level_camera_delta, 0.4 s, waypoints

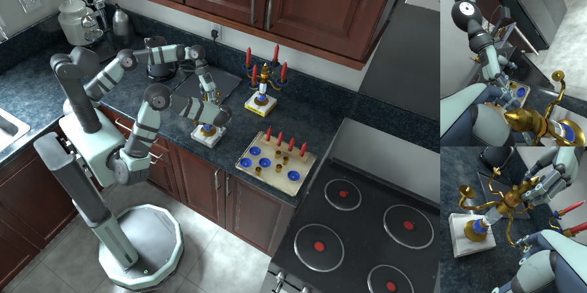R -8 1008 911, 0 100 0, 6 0 100, 61, tips 13 -11 103, 13 88 104, 5 37 62, -9 34 55. L -74 954 1033, -6 100 1, -58 -4 81, 38, tips 13 -13 104, 20 -65 105, 5 -64 105, -8 -34 55. Base. Camera 1212, -1 78 62, 100 1 0

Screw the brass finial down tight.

R499499500500500500501t500500499i500500500m500500500r500500500 L497498501501443499499t500500500i500500500m500500500r500500500 B500500500
